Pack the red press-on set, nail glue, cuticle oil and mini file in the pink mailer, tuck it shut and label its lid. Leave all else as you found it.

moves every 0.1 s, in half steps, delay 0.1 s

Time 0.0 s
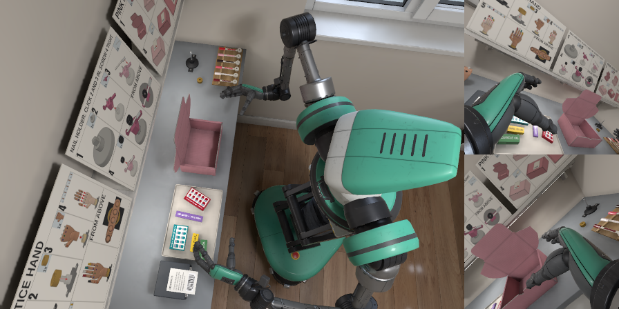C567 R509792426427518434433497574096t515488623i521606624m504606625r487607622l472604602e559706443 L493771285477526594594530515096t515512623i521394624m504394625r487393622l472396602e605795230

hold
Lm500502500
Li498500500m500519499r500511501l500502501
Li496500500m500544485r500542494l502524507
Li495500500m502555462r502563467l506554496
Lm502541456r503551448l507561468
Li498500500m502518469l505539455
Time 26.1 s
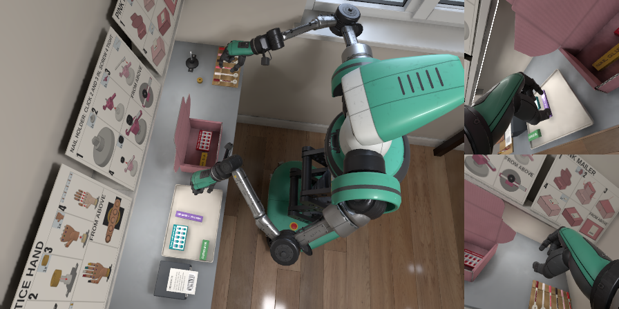C567 R503765451463592490408465519017t515524624i515569626m506543575r490540566l478539560e618743492 L479804336496595468599500487022t515479624i515427625m506457574r490460565l478460559e552778278

L503512370500498500500
L503510370500496500500e559462415
L503512372
L505526380500498500500
L504544396500498500500
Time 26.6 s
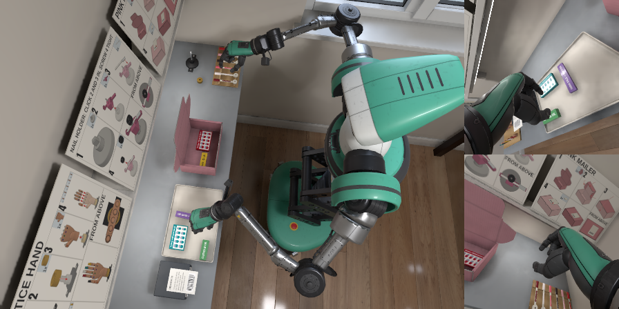C567 R503765451463592490408465519017t515524624i515569626m506543575r490540566l478539560e618743492 L479808301497595468599500490022t515479624i515427625m506457574r490460566l479461560e567771255

L502556434
L500556472
L500538496
hold
hold
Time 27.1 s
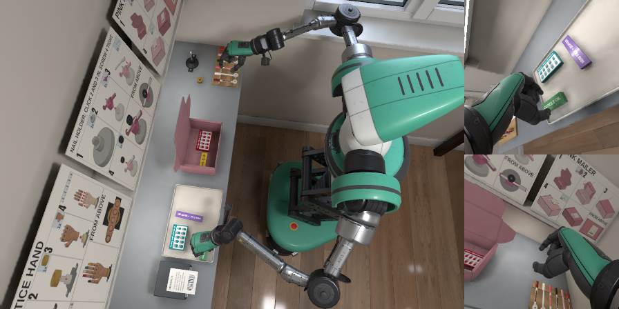C567 R503765451463592490408465519017t515524624i515569626m506543575r490540566l478539560e618743492 L480820286497595469600499490022t515479624i515427625m506457574r490460566l479461560e575768250

hold
hold
L504510498500506500500i500501500
L508522498500514500500t501496499i501506499m500500499r500500499l500500499
L508528500500512500500t501500500i500501500m500500501r499500500
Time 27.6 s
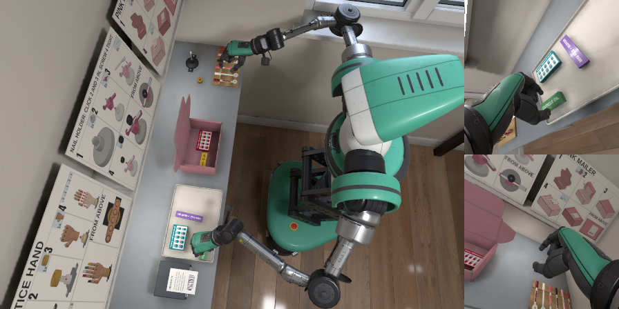C567 R503765451463592490408465519017t515524624i515569626m506543575r490540566l478539560e618743492 L480822286496595468599499487021t515478624i515427625m506457574r490460566l479461560e575768249

L504526500
L502522500t500502501
L500514500
L500506500
Lr501500500
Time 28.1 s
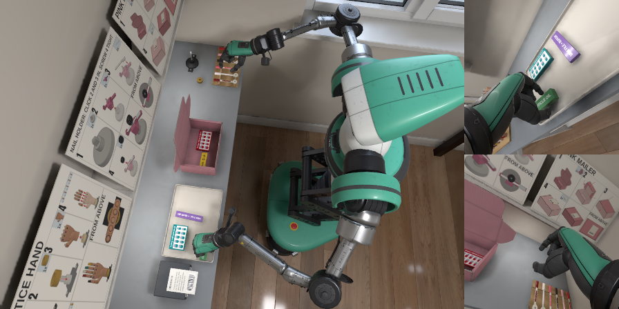C567 R503765451463592490408465519017t515524624i515569626m506543575r490540566l478539560e618743492 L481827286495595469599499484021t515479624i515428625m507457575r490460566l479461559e577769249

hold
Lt500496500i500503500
Lt500494500i500505500l500500501
hold
Lt500495500i500506500
Lt500495500i500506500
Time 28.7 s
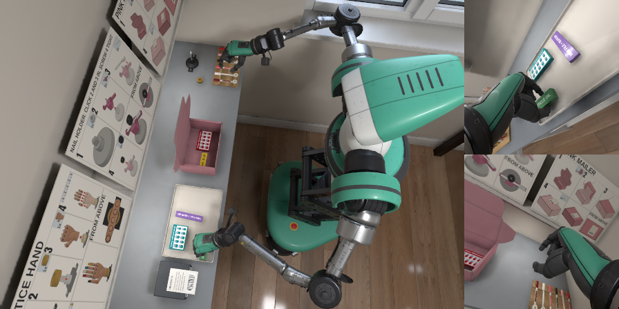C567 R503765451463592490408465519017t515524624i515569626m506543575r490540566l478539560e618743492 L481827286495595469599500484014t515474625i515431626m507457575r491460566l479461560e577769249

Lt500499500i500502500
Lt500495498i501506498m500499498r500500499l500500499
Lt501490497i502510497m500500497r500500497l501500497
L500498500m500500497
L500490500t501494499i501505499m500500497r500500497l501499497
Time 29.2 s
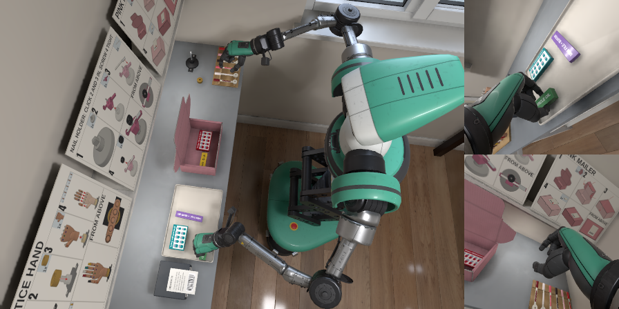C567 R503765451463592490408465519017t515524624i515569626m506543575r490540566l478539560e618743492 L481827286495595469599500484010t515471624i515434625m507457572r491460564l479461558e577769249

L500478500t500496499i500504499m500500497r500500497l501500497
L500454500m500500497
L500436500m500500497r499499498l500499498
L500440500i501505499
L500462500
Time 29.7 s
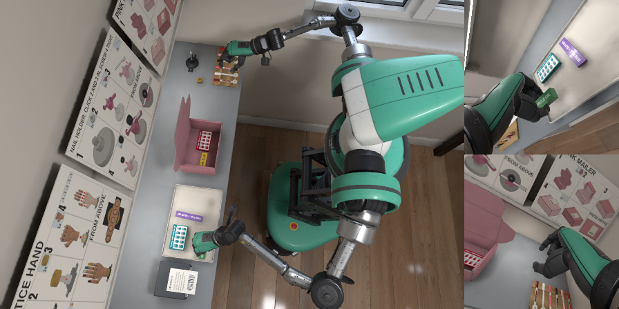C567 R503764451463592490408465519017t515524624i515569626m506543575r490540566l478539560e618743492 L481817286495595469599500484011t515471624i515434625m507456568r490460560l479460554e577766248

L500482500r500499499
hold
hold
L497494526
L493488558
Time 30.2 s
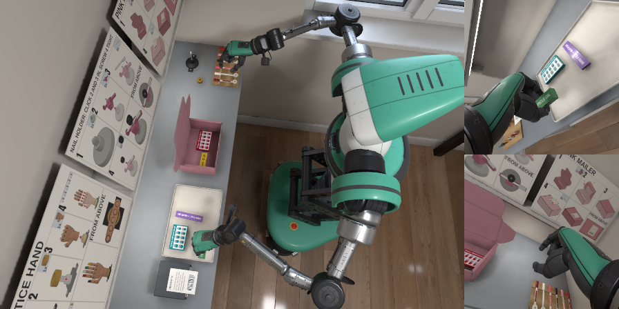C567 R503765451463592490408465519017t515524624i515569626m506543575r490540566l478539560e618743492 L481814287495595468599500484011t515471624i515434625m507456567r490459560l479460554e576764247

L487480587e453534543
L486478605
L485474615
L487476617
L485474617
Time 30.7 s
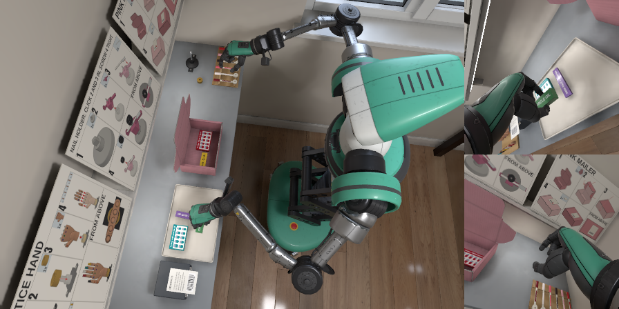C567 R503765451463592490408465519017t515524624i515569626m506543575r490540566l478539560e618743492 L478808312495595469599500484011t515471624i515434625m507456567r490459560l479460554e565773260

L485474619
L485474619500500500500
L487478619e445500593
L491484620e451494593
L495490620500500500500
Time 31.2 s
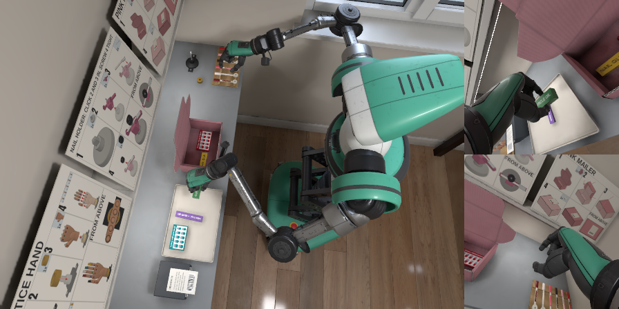C567 R503765451463592490408465519017t515524624i515569626m506543575r490540566l478539560e618743492 L475802343495595468599500484011t515471624i515434625m507456567r490459559l479460554e549777284

L499496620t501495499i500504499
L501498622502498500500
L501498622t501494499i500506499
L501500622t502493499i501507499m500499498r500499499l500500499
L501502622t501492498i501508498r500499498l500499498e494466606
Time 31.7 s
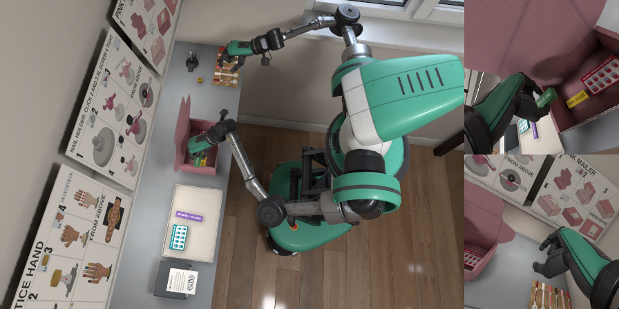C567 R503765451463592490408465519017t515524624i515569626m506543575r490540566l478539560e618743492 L475801375496595469599499485011t516471624i515434625m507456567r490459559l479460554e542775311

L503508616t501491498i502509498m500500497r500499498e492450598
L503528592t500490497i501510497m500500498r500499498l500499498e496454574
L501556560t500489497i501511497m500499498e499470550
L498576528r499499499e503488524
L498582508502500500500e503500510
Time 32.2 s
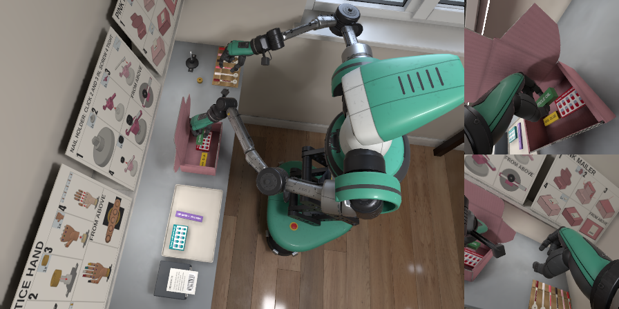C567 R503765451463592490408465519017t515524624i515569626m506543575r490540566l478539560e618743492 L476809399495595468599500485011t516471624i515435625m507455563r490457557l478458551e541765334

L500576498e502504504
L500560498t500492498i501508498e502504504
L500532500t500497499i500503499e500498502
Lt500501500i500499500e498494500
Lt500501500i500499500
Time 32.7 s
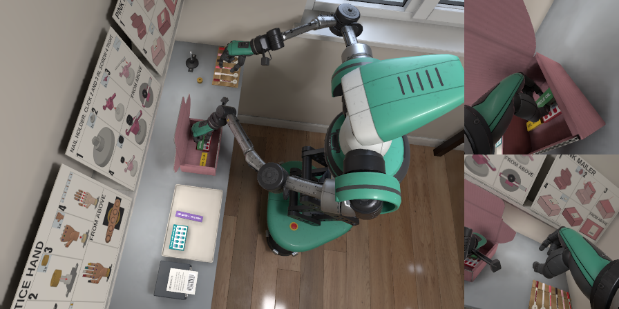C567 R503765451463592490408465519017t515524624i515569626m506543575r490540566l478539560e618743492 L475823400495595468599500485012t516471624i515434625m507455563r489457556l478458551e542764336

Lt500502500i500498500
Lt500502500i500498500
Lt500505500i500495500m500501502r500501501l500501501
Li500496500m500501505r500500502l500500503
Lm500502507r501503504l500501503
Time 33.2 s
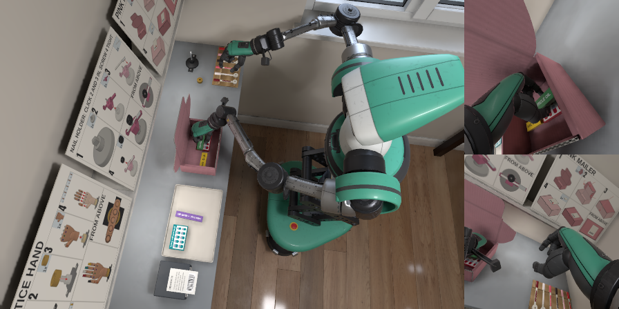C567 R503765451463592490408465519017t515524624i515569626m506543575r490540566l478539560e618743492 L475823400495595469599500485018t516475624i515429625m507455564r490457557l478459552e542764336

Lm499501507r501503505l501503504
Lt499501500m499500506r500502506l501502505
Lm500500502l500500503
Lm500500502r500499503l500499503
Lr500500502
